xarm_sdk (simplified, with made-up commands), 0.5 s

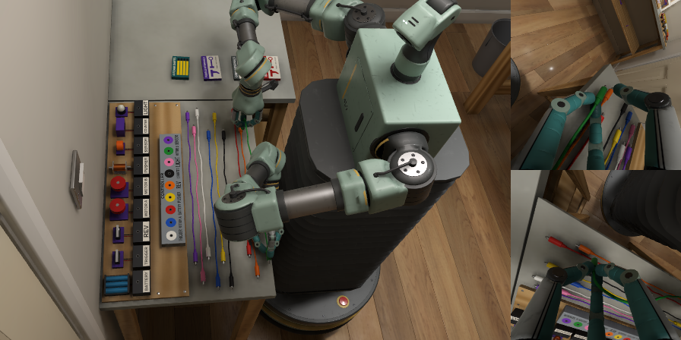R 321 -179 74, 0 0 -100, -1 100 0, 1, tips 0 -12 147, 5 4 145, -5 5 146. L 289 204 30, 0 79 -62, 0 62 79, 22, tips 0 38 147, 8 -5 147, -8 -5 147. Base. Camera 534 718 1297, -16 -51 -85, -99 10 12
right.set_servo_cartesian([320.5, -178.8, 74.1, -180.0, -0.1, -179.2])
right.set_gripper_position(4)
right.move_thumb(0.0, -11.9, 146.9)
right.move_index(4.6, 4.3, 145.2)
right.move_middle(-4.7, 4.7, 145.6)
left.set_servo_cartesian([288.7, 204.1, 30.0, 128.1, 0.0, 179.8])
left.set_gripper_position(134)
left.move_thumb(0.0, 38.0, 146.8)
left.move_index(8.2, -5.3, 146.6)
left.move_middle(-8.3, -5.3, 146.6)
base.move(0.0, 0.0, 0.0)

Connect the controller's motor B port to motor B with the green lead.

right.set_servo_cartesian([320.4, -178.9, 74.8, -179.9, -0.1, -179.2])
right.set_gripper_position(0)
right.move_thumb(0.0, 2.6, 139.2)
right.move_index(-9.0, -4.7, 135.3)
right.move_middle(8.7, -5.4, 134.9)
left.set_servo_cartesian([288.7, 204.0, 30.1, 128.2, -0.2, 179.8])
left.set_gripper_position(70)
left.move_thumb(0.0, 29.1, 149.4)
left.move_index(5.2, -3.3, 145.6)
left.move_middle(-5.3, -3.3, 145.6)
base.move(0.1, 0.1, 0.0)
